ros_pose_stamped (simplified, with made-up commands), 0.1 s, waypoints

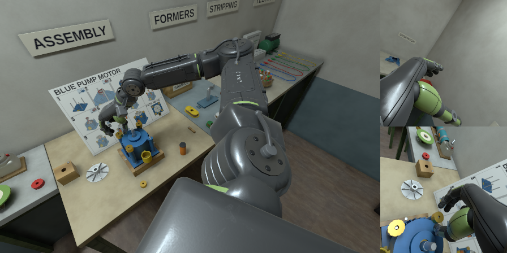R 477 -339 972, 0 0 -100, 89 45 0, 33, tips 14 23 125, 24 71 125, 6 71 125, -10 39 64, -22 40 58. L 433 335 1411, 95 -26 -16, -30 -91 -29, 96, tips 15 12 123, 21 -106 124, 4 -106 125, -13 -107 122, -28 -104 102. Base. Head -65 45. Camera 56 -74 1425, 30 -64 -71, -91 -43 0
right_pose: {position: {x: 0.4770, y: -0.3389, z: 0.9720}, orientation: {x: 0.525, y: 0.851, z: 0.000, w: 0.003}}
right_gripper: {position: 0.0326}
right_thumb: {thumb_x: 0.0144, thumb_y: 0.0231, thumb_z: 0.1246}
right_index: {index_x: 0.0239, index_y: 0.0706, index_z: 0.1251}
right_middle: {middle_x: 0.0063, middle_y: 0.0708, middle_z: 0.1250}
right_ring: {ring_x: -0.0101, ring_y: 0.0393, ring_z: 0.0640}
right_little: {little_x: -0.0220, little_y: 0.0401, little_z: 0.0577}
left_pose: {position: {x: 0.4335, y: 0.3351, z: 1.4112}, orientation: {x: -0.730, y: 0.214, z: -0.649, w: 0.009}}
left_gripper: {position: 0.0960}
left_thumb: {thumb_x: 0.0150, thumb_y: 0.0120, thumb_z: 0.1231}
left_index: {index_x: 0.0211, index_y: -0.1056, index_z: 0.1242}
left_middle: {middle_x: 0.0040, middle_y: -0.1062, middle_z: 0.1253}
left_ring: {ring_x: -0.0126, ring_y: -0.1069, ring_z: 0.1215}
left_little: {little_x: -0.0282, little_y: -0.1044, little_z: 0.1022}
base: {forward: 0.0000, left: 0.0000, turn_left: 0.000}
head: {pan: -1.131, tilt: 0.792}

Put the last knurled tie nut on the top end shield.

right_pose: {position: {x: 0.4766, y: -0.3385, z: 0.9809}, orientation: {x: 0.525, y: 0.851, z: 0.000, w: 0.002}}
right_gripper: {position: 0.0333}
right_thumb: {thumb_x: 0.0146, thumb_y: 0.0232, thumb_z: 0.1246}
right_index: {index_x: 0.0240, index_y: 0.0707, index_z: 0.1250}
right_middle: {middle_x: 0.0062, middle_y: 0.0707, middle_z: 0.1250}
right_ring: {ring_x: -0.0101, ring_y: 0.0403, ring_z: 0.0660}
right_little: {little_x: -0.0217, little_y: 0.0396, little_z: 0.0586}
base: {forward: 0.0001, left: 0.0005, turn_left: 0.000}
head: {pan: -1.123, tilt: 0.792}
